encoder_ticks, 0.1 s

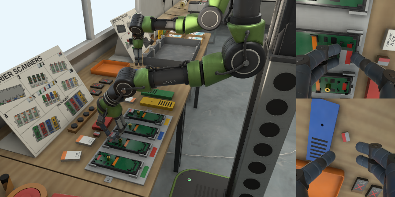R joints 0 5 81 -39 -73 -105, 521 -288 106, 0 0 -100, -38 92 0, 31, tips 0 -25 146, 12 24 147, -12 23 146. L joints 9 -15 93 9 -39 166, 414 265 52, 0 0 -100, 100 1 0, 15, tips 0 16 144, 12 -15 146, -12 -17 146. Torso joints 816. Base. Camera 61 880 623, 28 -81 -52, -95 -33 0
2049,2110,2970,1609,1219,849,31,0,-25,146,12,24,147,-12,23,146,2155,1879,3101,2150,1610,3938,15,0,16,144,12,-15,146,-12,-17,146,816,0,0,2048

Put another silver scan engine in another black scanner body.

2049,2111,2969,1609,1219,849,31,0,-25,146,12,24,147,-12,23,146,2149,1886,3092,2114,1608,3992,0,0,13,143,12,-12,146,-12,-15,145,816,0,0,2048
